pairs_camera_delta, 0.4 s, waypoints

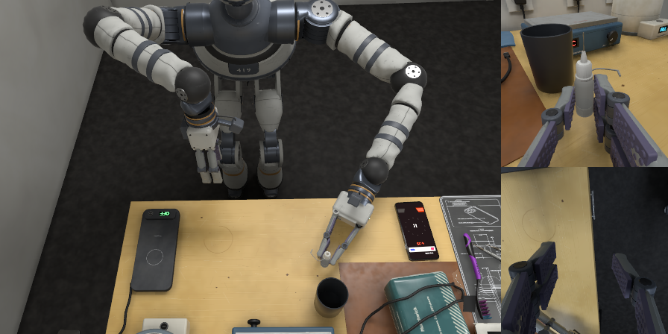R -85 -4 949, 11 66 74, 11 -75 65, 60. L 180 201 934, -51 83 -21, -84 -43 33, 19. Camera 936, -4 -55 -83

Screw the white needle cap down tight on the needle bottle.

R: position x=+0 y=+0 z=+0 rotation rx=+0.1 ry=+0.0 rz=+0.0 | L: position x=+16 y=+15 z=+5 rotation rx=-0.4 ry=-0.4 rz=-0.2 grip=-5
